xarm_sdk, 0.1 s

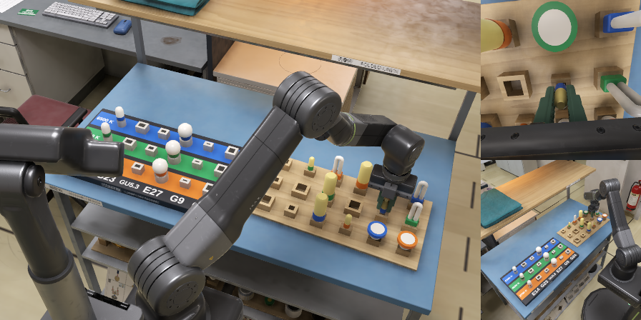R 568 -381 923, 0 0 -100, -5 -100 0, 15. Base. Camera -411 -335 1997, 66 25 -71, 36 -93 1
arm.set_servo_cartesian([568.2, -380.6, 923.3, 180.0, 0.1, -2.7])
arm.set_gripper_position(120)
base.move(0.0, 0.0, 0.0)

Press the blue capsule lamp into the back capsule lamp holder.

arm.set_servo_cartesian([568.8, -378.7, 960.9, 180.0, 0.1, -2.7])
arm.set_gripper_position(0)
base.move(0.0, -0.1, 0.0)
